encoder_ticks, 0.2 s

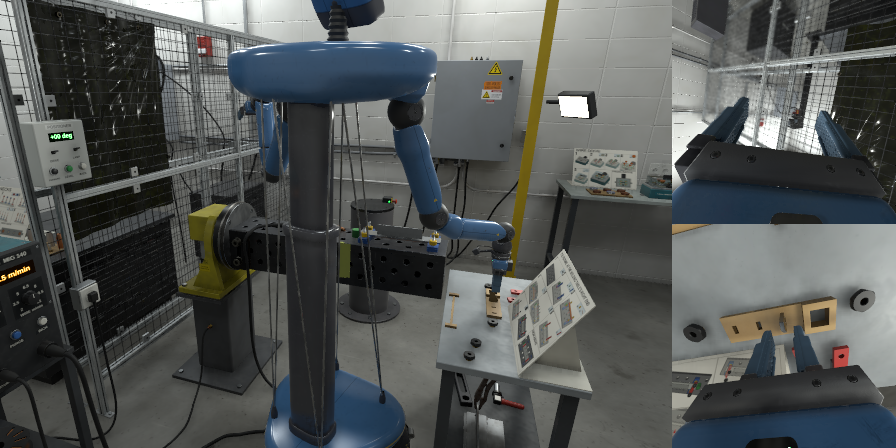R joints 39 15 65 0 -80 37, 417 -490 76, 0 0 -100, 97 24 0, 28. L joints 60 35 135 1 -105 0, 345 676 670, 46 78 -42, -86 50 0, 94. Torso joints 769. Base. Camera -1107 -709 791, 81 50 -31, 53 -85 1
2494,2216,2788,2048,1139,2466,28,2734,2448,3584,2055,852,2049,94,769,0,0,2048

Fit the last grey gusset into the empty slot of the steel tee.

2495,2229,2725,2050,1193,2462,28,2734,2448,3584,2055,852,2049,94,769,0,0,2048
